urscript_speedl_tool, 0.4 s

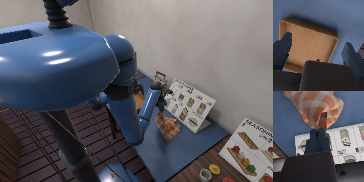R 137 691 749, 21 97 12, -48 0 88, 3. L -33 681 906, 17 98 9, -81 19 -56, 94. Base. Camera 1749, -4 57 82, 100 6 0

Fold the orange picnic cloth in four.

speedl(in_tool([0.187, -0.005, 0.117, 0.00, 0.35, 0.01]), a=5) # right
rq_move(240) # right
speedl(in_tool([-0.001, 0.004, 0.020, -0.07, -0.01, 0.09]), a=5) # left
rq_move(1) # left
set_base([0.000, 0.000, 0.000])
